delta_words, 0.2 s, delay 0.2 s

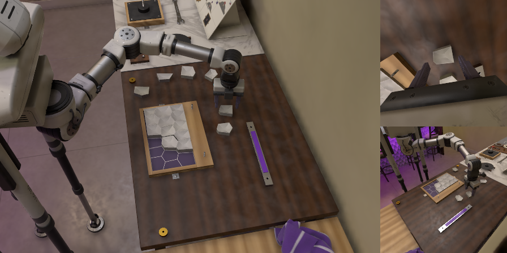R 146 1102 981, 0 100 0, 100 0 -7, 69. Base. Camera 1154, 0 78 62, 100 0 0

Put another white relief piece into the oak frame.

R left 1 down 16 away 3 tipaway 0 B500500500
